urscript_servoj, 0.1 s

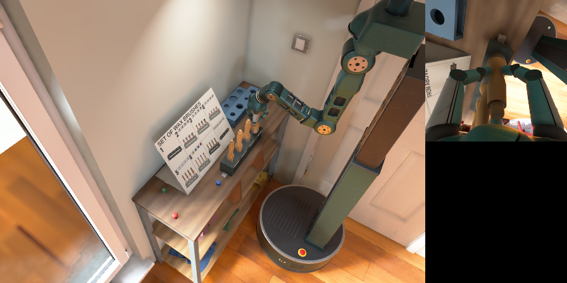R joints -13 -3 125 -16 -85 -159, 399 45 140, 0 0 -100, -98 20 0, 22, tips 0 -18 151, 18 10 152, -17 10 152. Torso joints 801. Base. Camera 18 1042 1233, 34 -54 -77, -84 -54 1
servoj([-0.2330, -0.0589, 2.1857, -0.2729, -1.4781, -2.7772])
rq_move(217)
set_thumb([0.000, -0.018, 0.151])
set_index([0.018, 0.010, 0.152])
set_middle([-0.017, 0.010, 0.152])
set_torso([0.801])
set_base([0.000, 0.000, 0.0000])

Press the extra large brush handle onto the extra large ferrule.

servoj([-0.2327, -0.0586, 2.1831, -0.2734, -1.4769, -2.7768])
rq_move(213)
set_thumb([0.000, -0.020, 0.151])
set_index([0.019, 0.011, 0.152])
set_middle([-0.018, 0.011, 0.152])
set_base([0.000, 0.000, -0.0002])
